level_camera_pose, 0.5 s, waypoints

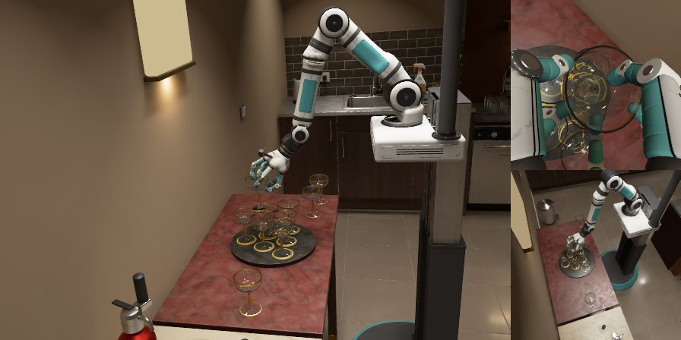R -33 680 1687, -64 77 5, 31 20 93, 77, tips 0 -52 147, 32 -10 143, 29 43 147, -21 28 144, -33 -11 144. Camera 954, -3 35 94, 100 8 0
R492670672436577505531520593077t500500500i500500500m500500500r500500500l500500500

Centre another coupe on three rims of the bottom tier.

R490675672436577505531520593069t500506499i509497503m497490499r495506502l493498502
